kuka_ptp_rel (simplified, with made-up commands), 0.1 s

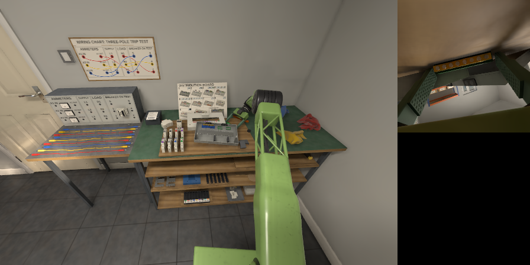R joints 9 68 55 36 107 35, 980 -9 30, -56 66 -50, -76 -65 0, 101. Torso joints 581. Base. Head 3 38. Camera 26 200 694, 78 4 -62, 6 -100 0

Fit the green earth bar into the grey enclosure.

GRIP(73.9)
